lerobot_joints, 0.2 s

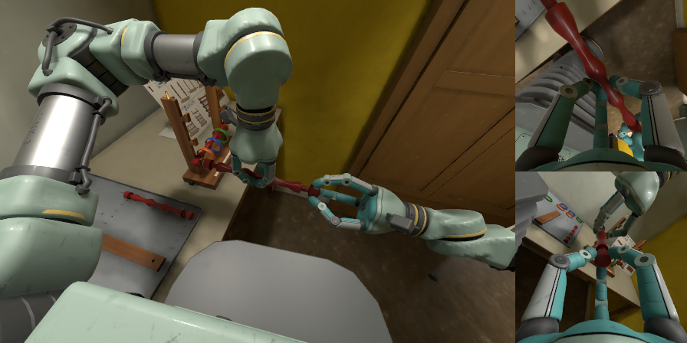R joints 72 68 -94 138 16 15 120, 343 -59 236, 14 99 0, 96 -14 26, 23, tips 0 -16 148, 18 11 147, -18 11 147. L joints 107 26 -82 124 -107 115 53, 352 71 237, 0 0 -100, 99 -14 0, 7, tips 0 22 146, 7 -3 146, -5 -2 146. Torso joints 298. Base. Head 12 48. Camera 102 15 551, 65 14 -75, 21 -98 0
{"right_j1.pos": 71.6, "right_j2.pos": 67.9, "right_j3.pos": -93.7, "right_j4.pos": 138.4, "right_j5.pos": 16.4, "right_j6.pos": 14.8, "right_j7.pos": 120.0, "right_grip.pos": 16, "right_thumb_x.pos": 0.0, "right_thumb_y.pos": -16.5, "right_thumb_z.pos": 147.6, "right_index_x.pos": 17.8, "right_index_y.pos": 10.6, "right_index_z.pos": 147.2, "right_middle_x.pos": -18.0, "right_middle_y.pos": 10.9, "right_middle_z.pos": 147.1, "left_j1.pos": 106.9, "left_j2.pos": 26.0, "left_j3.pos": -82.3, "left_j4.pos": 123.6, "left_j5.pos": -107.1, "left_j6.pos": 114.9, "left_j7.pos": 53.3, "left_grip.pos": 5, "left_thumb_x.pos": 0.0, "left_thumb_y.pos": 22.0, "left_thumb_z.pos": 145.8, "left_index_x.pos": 6.5, "left_index_y.pos": -2.9, "left_index_z.pos": 146.0, "left_middle_x.pos": -4.8, "left_middle_y.pos": -2.4, "left_middle_z.pos": 146.5, "t1.pos": 298.2, "forward.pos": 0.0, "left.pos": 0.0, "turn_left.pos": 0.0, "pan.pos": 12.0, "tilt.pos": 48.0}

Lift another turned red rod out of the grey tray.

{"right_j1.pos": 71.6, "right_j2.pos": 67.9, "right_j3.pos": -93.7, "right_j4.pos": 138.4, "right_j5.pos": 16.4, "right_j6.pos": 14.8, "right_j7.pos": 120.0, "right_grip.pos": 4, "right_thumb_x.pos": 0.0, "right_thumb_y.pos": -2.5, "right_thumb_z.pos": 139.6, "right_index_x.pos": -0.2, "right_index_y.pos": -0.4, "right_index_z.pos": 136.2, "right_middle_x.pos": 0.0, "right_middle_y.pos": -0.1, "right_middle_z.pos": 136.1, "left_j1.pos": 106.9, "left_j2.pos": 26.0, "left_j3.pos": -82.3, "left_j4.pos": 123.6, "left_j5.pos": -107.1, "left_j6.pos": 114.9, "left_j7.pos": 53.3, "left_grip.pos": 0, "left_thumb_x.pos": 0.0, "left_thumb_y.pos": 13.8, "left_thumb_z.pos": 142.5, "left_index_x.pos": -3.9, "left_index_y.pos": 2.3, "left_index_z.pos": 139.5, "left_middle_x.pos": 6.1, "left_middle_y.pos": 3.7, "left_middle_z.pos": 138.7, "t1.pos": 298.3, "forward.pos": -0.1, "left.pos": -0.1, "turn_left.pos": 0.0, "pan.pos": 11.9, "tilt.pos": 48.0}
